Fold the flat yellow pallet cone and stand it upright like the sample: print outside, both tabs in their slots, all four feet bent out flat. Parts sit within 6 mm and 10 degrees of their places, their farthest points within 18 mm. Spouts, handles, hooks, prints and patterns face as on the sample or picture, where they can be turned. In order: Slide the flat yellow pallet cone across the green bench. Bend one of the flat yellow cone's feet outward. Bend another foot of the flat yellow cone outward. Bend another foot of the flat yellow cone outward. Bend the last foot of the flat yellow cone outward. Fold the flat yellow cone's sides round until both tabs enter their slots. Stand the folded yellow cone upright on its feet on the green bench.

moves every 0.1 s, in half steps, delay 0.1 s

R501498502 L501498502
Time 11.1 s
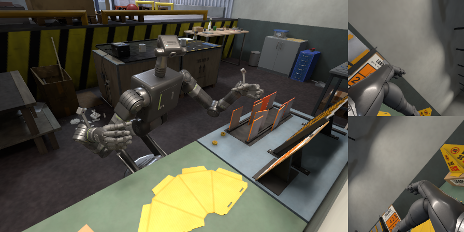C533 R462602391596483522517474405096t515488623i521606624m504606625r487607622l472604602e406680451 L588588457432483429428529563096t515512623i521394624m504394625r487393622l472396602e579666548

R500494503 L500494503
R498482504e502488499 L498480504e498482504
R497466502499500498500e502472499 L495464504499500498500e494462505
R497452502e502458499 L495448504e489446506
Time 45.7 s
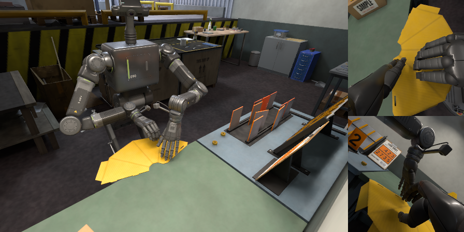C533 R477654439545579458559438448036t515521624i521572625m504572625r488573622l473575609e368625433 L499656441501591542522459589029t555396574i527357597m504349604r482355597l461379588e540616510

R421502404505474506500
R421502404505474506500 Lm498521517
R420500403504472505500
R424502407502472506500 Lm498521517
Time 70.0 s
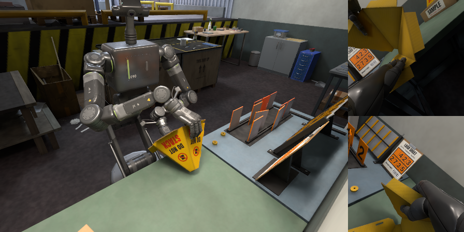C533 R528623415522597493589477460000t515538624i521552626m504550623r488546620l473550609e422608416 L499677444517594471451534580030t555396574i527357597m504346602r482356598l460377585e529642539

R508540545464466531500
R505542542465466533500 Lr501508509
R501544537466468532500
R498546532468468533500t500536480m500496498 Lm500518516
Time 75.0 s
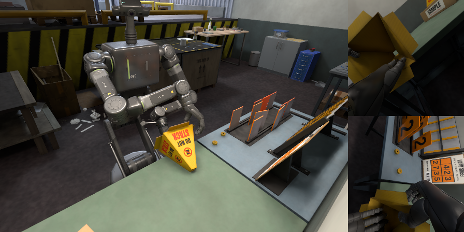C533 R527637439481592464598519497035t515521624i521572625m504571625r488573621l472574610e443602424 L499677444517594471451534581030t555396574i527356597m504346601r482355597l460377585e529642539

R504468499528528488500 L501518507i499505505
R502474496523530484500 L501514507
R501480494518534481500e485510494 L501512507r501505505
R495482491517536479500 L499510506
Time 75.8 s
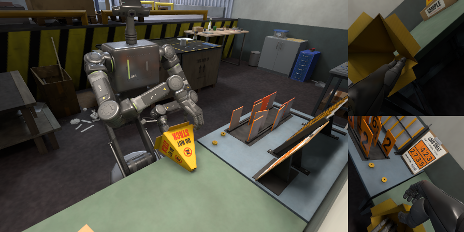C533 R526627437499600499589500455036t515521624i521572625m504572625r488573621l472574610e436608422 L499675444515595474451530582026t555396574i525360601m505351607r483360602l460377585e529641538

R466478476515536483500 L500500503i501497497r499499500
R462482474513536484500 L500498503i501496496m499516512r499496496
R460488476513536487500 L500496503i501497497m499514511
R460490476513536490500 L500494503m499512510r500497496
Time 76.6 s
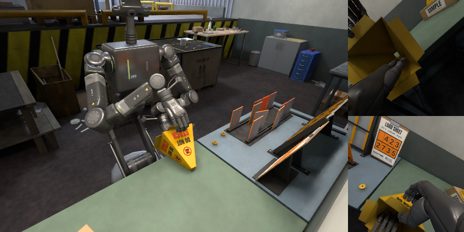C533 R512622428519597511560497420036t515521624i521572625m504572625r488573621l472574610e424615420 L499672444514596477450527582024t555396574i526356597m504358613r482355597l460377585e530641537

Lm499502501
Lm500501501
R501498502 Lm500499500
L500500503m500499499
Lm500497498
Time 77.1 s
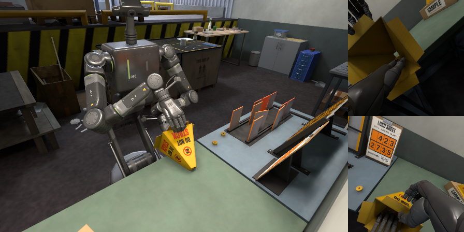C533 R511622428521597512556498417036t515521624i521572625m504572625r488573621l472574610e422616420 L499672444513597477450526583025t555396574i526356597m504356611r482355597l460377585e530641537

Lm500496496
R497498502 L498500501m500495496
Lm500493493
L498500501
hold
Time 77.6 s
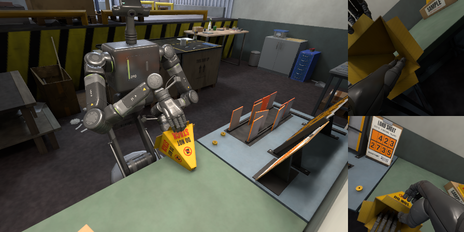C533 R511622428521597512556498417036t515521624i521572625m504572625r488573621l472574610e422616420 L499672444513597478450526583029t555396574i526356597m504348604r482355597l460377585e530641537

hold
R498500504t500505500i500497500m500496500r500496500l500496500 L500494500
R499500506 L498488501m500500499
R498498507i500497500m500496500r500496500l500495500 L498482501e507494492
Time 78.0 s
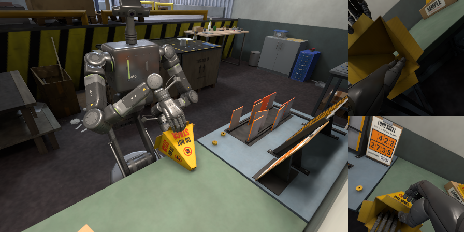C533 R511622428521597512556498417030t515525624i521570625m504569625r488570621l472571610e422616420 L499671444513597478450526583030t555396574i526356597m504347603r482355597l460377585e530641537

R499498508t500504500i500497500m500496500r500496500l500495500 L497480505
R499498508m500496500r500496500l500494500 L489486519
Rt500503500i500497500m500496500r500496500l500494500 L477492539
R498498504t500503500i500497500m500496500r500496500l501494500 L465496559
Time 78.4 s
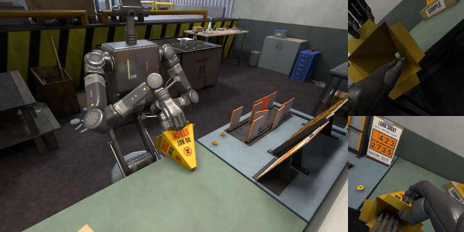C533 R511622429521597512556498417023t515528624i521567625m504564625r488565621l472566610e422616420 L497669446513597478450526583030t555396574i527356597m504347602r482355597l460377585e531640537

R498498504t500503500i500497500m500496500r500496500l501494500 L458496569e491514533
Rt500503500i500497500m500495500r500496500l500494500 L462496574e496510537
Rt500503500i500497500m500495500r500496500l500494500 L476498573500502500500
Rt500504500i500497500m500495500r500496500l500494500 L496500572502506499500
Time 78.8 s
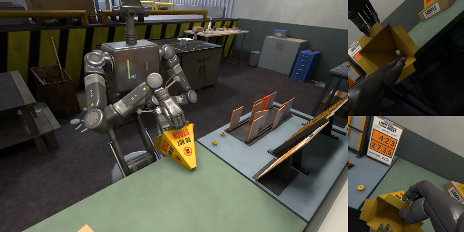C533 R510622429521597512556498417014t515531624i521563625m504559625r488560621l472558610e422616421 L490668460513597477450526583030t555396574i527356597m504347602r482355597l460377585e529643543

Rt500504500i500497500m500495500r500496500 L514500568502508499500
Rt499504500i500497500m500495500r500496500 L520500561500508500500
Rt499504500i500497500m500495500r500496500 L519498549500508500500
Rt500504500i500497500m500497500r500495500 L511500530
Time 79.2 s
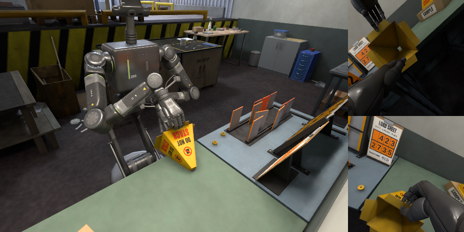C533 R510622429521597512556498417005t515536624i521560625m504553625r488555621l472553610e422616421 L493668472512596477454526585030t555396574i527356597m504347602r482355597l460377585e534641555

R500496500t500499500i500496501m500499500 L504500512
R498488501496500498500t500499500
R497478502491500495500i500495500m500500499
R495460507481500489500t501508498i500495498m500497499e501482489
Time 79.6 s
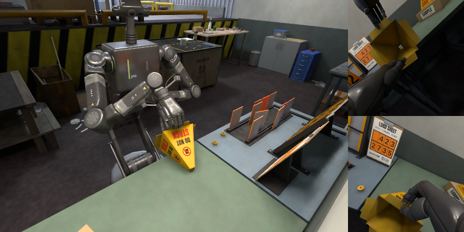C533 R510620430523597509556495417002t515536625i521555626m504552626r488551621l472553610e422615420 L494669475512597477456526586030t555396574i527356597m504347602r482355597l460377585e536639560

R493446508473500486500t503523491i499488495m500493497
R495440504469500481500t505536482i499482491m501489495r500496500l500496500
R498450491469500481500t505538479i498480490m501488493
R506470462469498481500i500478489m501487493
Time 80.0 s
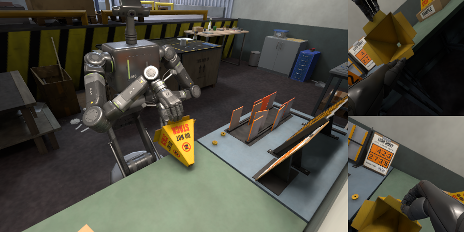C533 R510610429534594491554473421000t515541623i518554625m503550625r488548622l472550610e422612418 L494668475512597477456526586030t555396574i527356597m504347602r482355597l460377585e536640560

R512490434469496481500i501476488m502487493
R518502414469494481500i498477488r501494497
R517506409471494480500t503535480m500486492e437504491
R519506408471494480500t503534480i498480490m502485491e441504493
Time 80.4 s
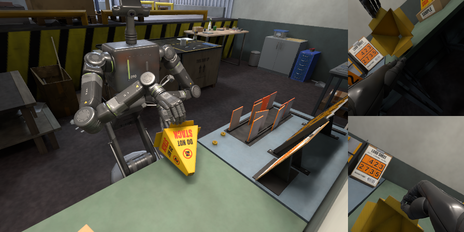C533 R513608416544586475552453429000t517544623i521550624m503550626r488546621l472549610e415612416 L494669475512597477456526586030t555396574i527356597m504347602r482355597l460377585e536640560

R519508408470496478500t504531481m502488493e448506498
R522510409470494478500m501492494r500503500l500504500
R520508410470494478500m500495496
R519508408470494478500
